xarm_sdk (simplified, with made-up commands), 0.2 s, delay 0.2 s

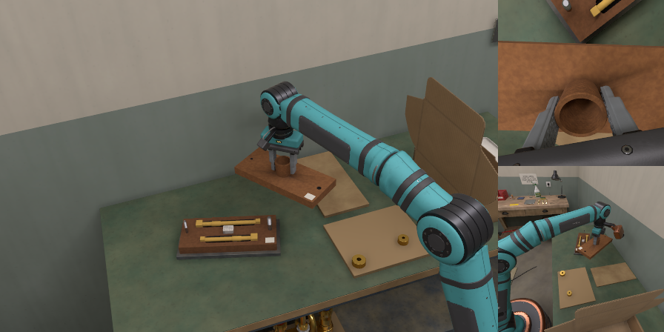R 823 66 188, 0 0 -100, 85 53 0, 48. Base. Camera -184 754 1138, 69 -39 -61, -55 -83 -8
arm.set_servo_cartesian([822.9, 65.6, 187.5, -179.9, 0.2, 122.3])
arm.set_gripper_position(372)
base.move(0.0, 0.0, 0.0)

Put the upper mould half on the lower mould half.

arm.set_servo_cartesian([831.7, 164.7, 204.9, -179.9, -0.3, 140.9])
arm.set_gripper_position(272)
base.move(-0.1, 0.0, 0.0)
